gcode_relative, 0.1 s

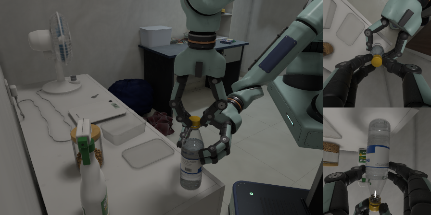R 517 427 124, 54 77 -34, -82 57 0, 53, tips 0 -39 176, 15 37 177, -15 36 177. L 521 434 221, 0 0 -100, -100 1 0, 18, tips 0 23 176, 15 -20 178, -15 -15 177. Camera 511 961 510, 16 -88 -45, -98 -18 1

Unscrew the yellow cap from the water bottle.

T1 G91 G1 X0.0 Y0.0 Z0.5 A0.0 B0.0 C0.0 S37.8
T2 G91 G1 X-0.4 Y-0.3 Z0.1 A0.0 B0.0 C9.2 S3.2
